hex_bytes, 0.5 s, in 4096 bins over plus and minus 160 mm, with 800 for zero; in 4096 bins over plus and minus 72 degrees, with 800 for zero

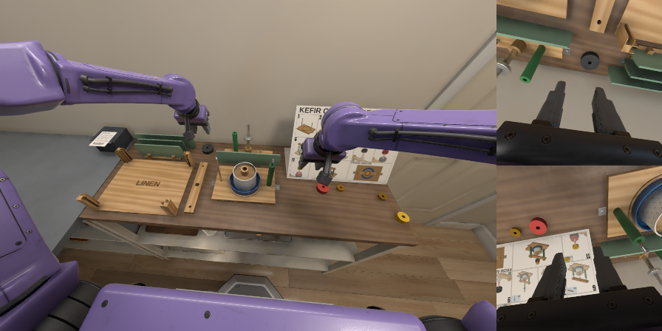R 192 401 330, 1 95 32, -100 -1 7, 41. L -177 399 501, 3 91 42, -100 0 8, 40. Base. Camera 603, 0 78 63, 100 0 0

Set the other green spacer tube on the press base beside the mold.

8302459517FA8AF8078976B13969BB800800800930800800800
